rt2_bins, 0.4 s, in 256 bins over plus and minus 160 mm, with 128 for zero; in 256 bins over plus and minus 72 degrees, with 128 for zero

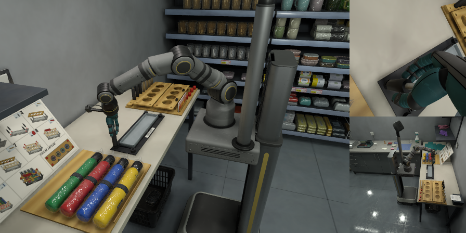R 493 237 938, -10 33 -94, 28 -90 -34, 30, tips 13 18 104, 18 61 106, 3 60 105. Base. Camera -43 964 1524, 28 -82 -51, -95 -31 -2

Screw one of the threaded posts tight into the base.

0 128 129 128 128 128 217 161 128 128 128 128 128 128 128 129 128 128 128 128
